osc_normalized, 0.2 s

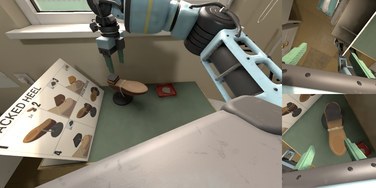R 516 -64 1187, 1 0 -100, 75 -66 1, 76. L 333 370 1243, 0 0 -100, 0 -100 0, 110. Base. Head -21 48. Camera 121 -29 1413, 63 -24 -74, -36 -93 0

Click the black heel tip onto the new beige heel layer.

[-0.018, -0.007, -0.015, 0.000, 0.000, 0.000, -0.38, 0.000, 0.000, 0.000, 0.000, 0.000, 0.000, -1.00, 0.000, 0.000, 0.000, 0.000, 0.000]
